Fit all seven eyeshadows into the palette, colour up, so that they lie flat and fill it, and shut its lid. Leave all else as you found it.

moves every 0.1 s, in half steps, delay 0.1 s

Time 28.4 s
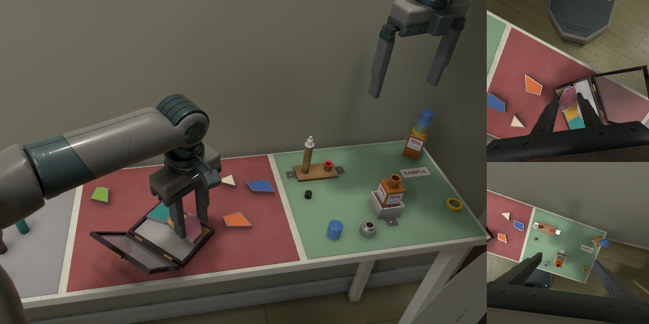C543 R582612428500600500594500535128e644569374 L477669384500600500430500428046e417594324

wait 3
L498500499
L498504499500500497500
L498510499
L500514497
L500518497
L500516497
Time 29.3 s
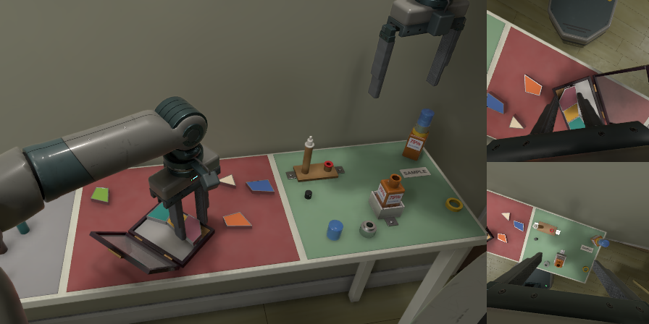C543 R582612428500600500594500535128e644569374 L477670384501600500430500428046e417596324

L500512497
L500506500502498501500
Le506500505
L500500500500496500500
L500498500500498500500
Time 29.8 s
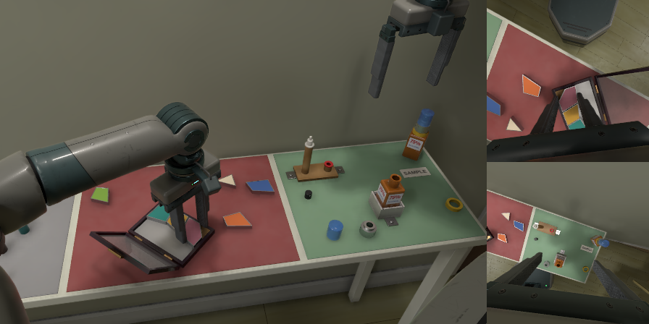C543 R582612428500600500594500535128e644569374 L477673384500600500431500428046e417597324

hold
L500498497
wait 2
L500498497500500500510
L500498497500500500505
hold
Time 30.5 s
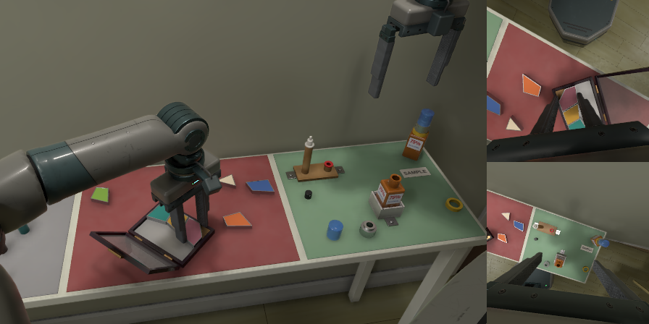C543 R582612428500600500594500535128e644569374 L477673384500600500431500427048e417597324

hold
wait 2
L498486499
L501474498501498498500
L507462501501492498500
L517460504500482500500
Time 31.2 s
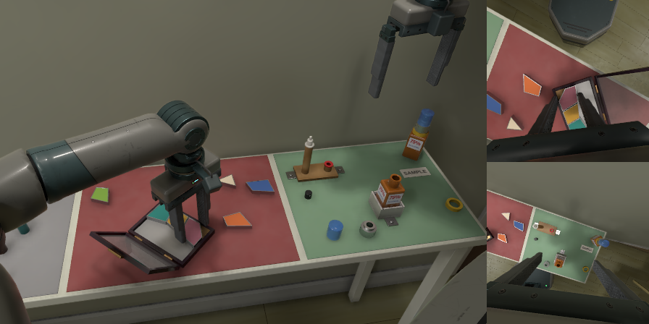C543 R582612428500600500594500535128e644569374 L478671384500600500431500427051e417596324

L547468516500456500500e542478527
L576480527500430500500e568482544
L604492538500404500500e595486558
L616496542500394500500e606492560
L601498535500408500500e592496549
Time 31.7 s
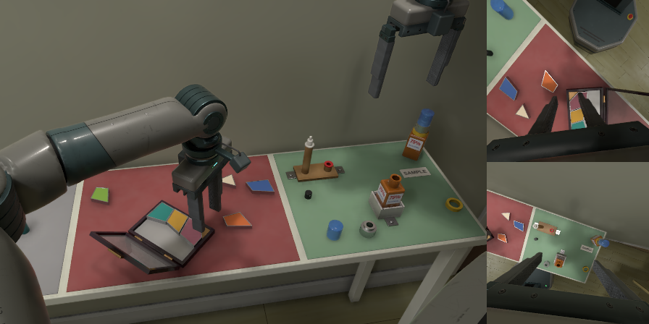C543 R582612428500600500594500535128e644569374 L487666388501600500458500409051e426592329

L573498525502432501500e568500534
L539504512502462501500e541502519
L517510504
L506514499501494498500
L501514498
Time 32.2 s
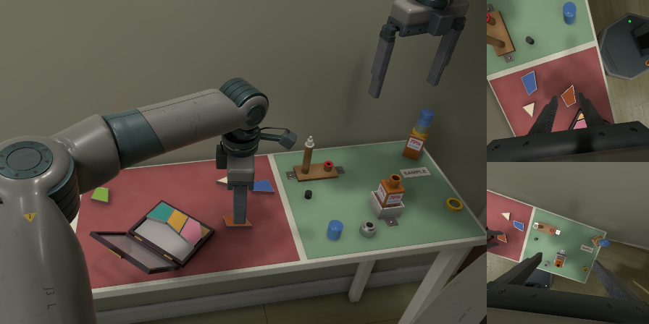C543 R582612428500600500594500535128e644569374 L502667393500600500502500400051e439591336

L500510497
hold
hold
hold
L498502499
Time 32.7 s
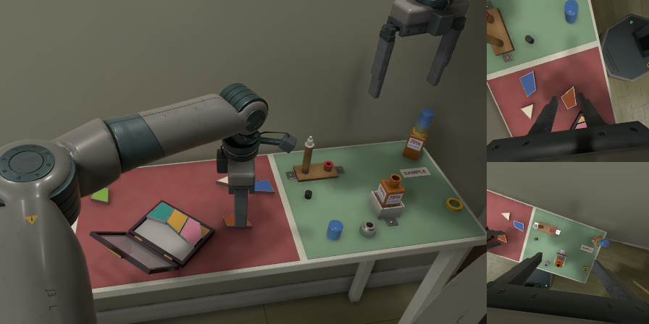C543 R582612428500600500594500535128e644569374 L502669393501600500503500400051e439592336

L498506499499500502500
L498516499
L500524497
L500524497
L500518497
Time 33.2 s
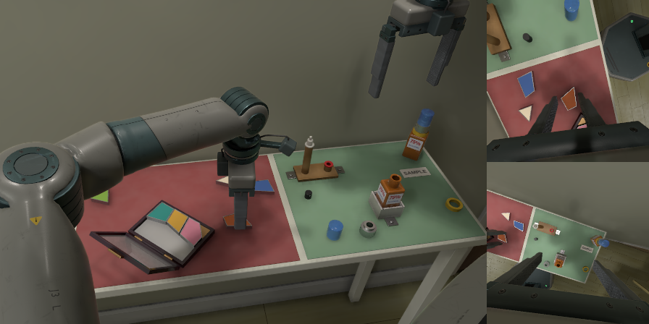C543 R582612428500600500594500535128e644569374 L502672393500600499503499400051e439594337

hold
hold
hold
hold
L500498497500500500482
hold
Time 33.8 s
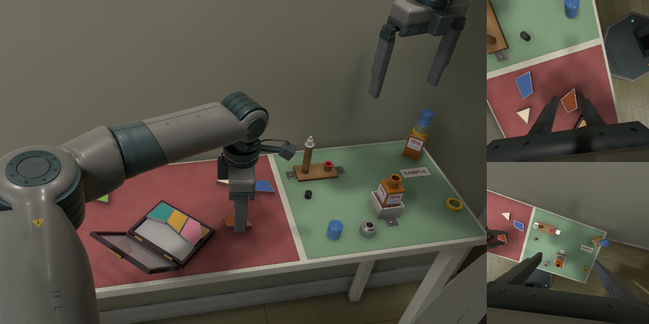C543 R582612428500600500594500535128e644569374 L502674393500600499503499400051e439595337

hold
hold
L497490497
L497478497
L494462498501498498500
L490450497501496498500
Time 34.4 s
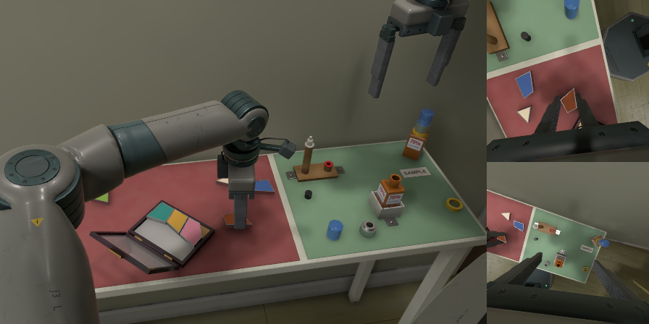C543 R582612428500600500594500535128e644569374 L502672393500600499503499400037e439595337

L465452495500488500500
L432466490500476500500e455478476
L392484488500460500500e430486462
L361492485500448500500e410490448
L342496483500440500500e402496439
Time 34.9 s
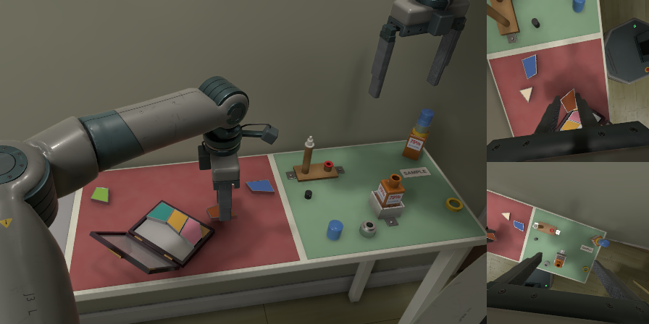C543 R582612428500600500594500535128e644569374 L491665392500600500517500401037e433590333

L334498481500438500500e403500435
L345498483499440502500e416502438
L367498485499450502500e433504446
L401498488499462502500e456502463
L438498493
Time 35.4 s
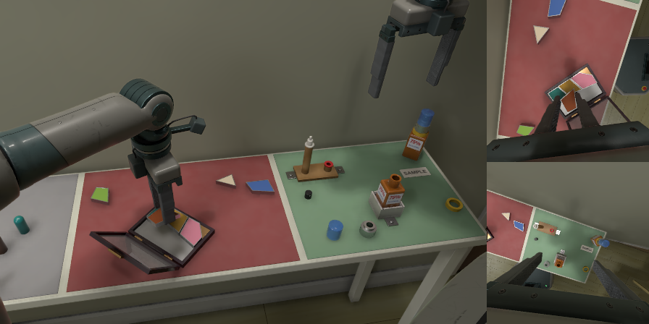C543 R582612428500600500594500535128e644569374 L461665390501600500554499416037e414590320

L468502494500488500500
L488506498
L495512496502498501500
L497516497
L500514497
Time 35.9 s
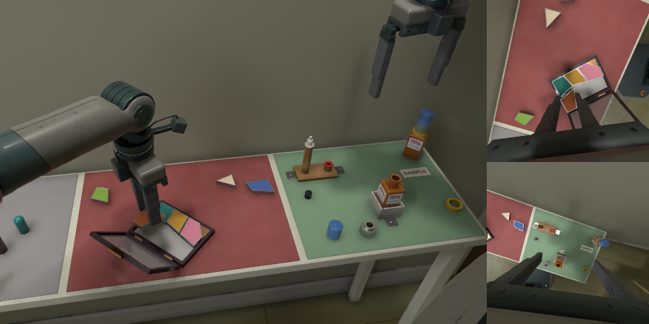C543 R582612428500600500594500535128e644569374 L455667389500600500560500420037e410590317

hold
hold
L500500497
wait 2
L500500497
L500502497
L500510497
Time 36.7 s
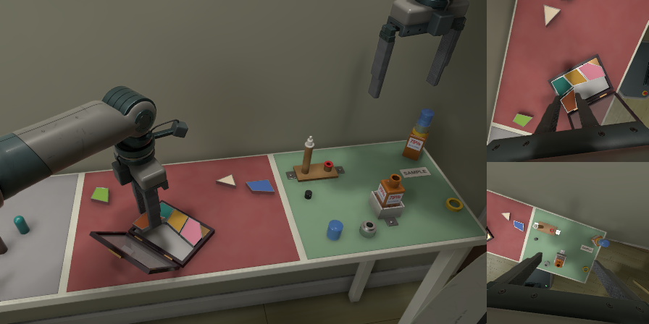C543 R582612428500600500594500535128e644569374 L455668389500600500560500420037e410591317

L500514497
L500516497
L498512499
L497508500
L496504499501498498500
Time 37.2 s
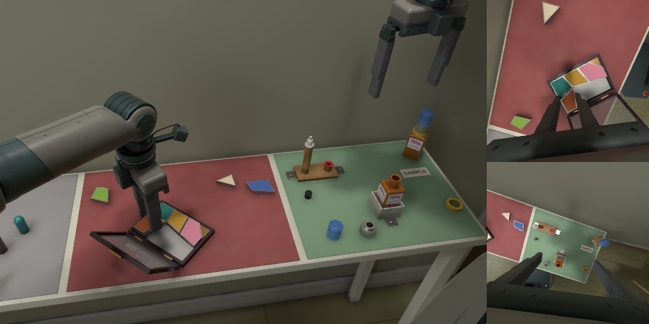C543 R582612428500600500594500535128e644569374 L455671389500600500560500420037e410593317

hold
L497498497
L498498499500500500500
hold
hold
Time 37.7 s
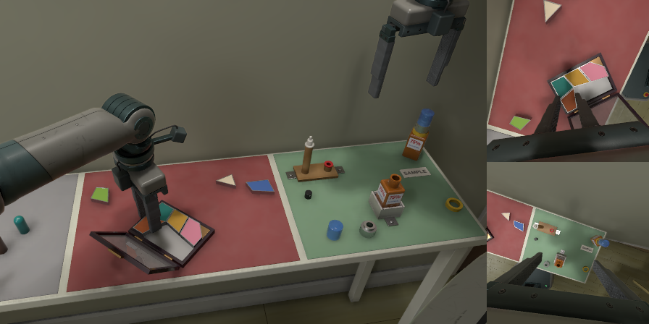C543 R582612428500600500594500535128e644569374 L455672389500600500561500421037e410593317

L500498497
L500498497500500500510
L500498497500500500505
hold
hold
